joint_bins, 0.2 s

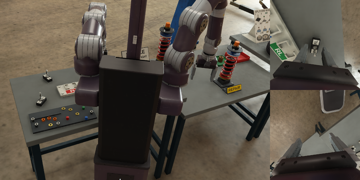R joints 40 17 20 128 0 15 -40, 270 -366 229, 0 0 -100, 0 100 0, 94. L joints 4 74 7 65 0 33 -91, 551 219 49, -1 0 -100, 100 4 -1, 48. Torso joints 886. Base. Camera -939 -15 1013, 80 -1 -60, 6 -99 9

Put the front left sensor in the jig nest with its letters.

128 128 128 128 128 128 128 255 128 137 127 120 128 127 128 131 128 128 128 128
